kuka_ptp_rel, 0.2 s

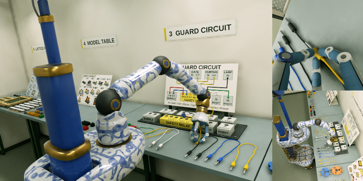R joints 11 66 -15 73 -4 76 -27, 442 -208 757, -61 -8 -79, 78 11 -61, 12, tips 0 -16 145, 12 3 147, -13 4 146. Torso joints 499. Base. Camera -553 -697 1322, 73 64 -24, 63 -77 -12

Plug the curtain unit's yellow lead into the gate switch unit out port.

GRIP(0.0)
SET_thumb({thumb_x 0.0, thumb_y -1.3, thumb_z 0.7})
SET_middle({middle_x -1.2, middle_y 0.5, middle_z 0.3})
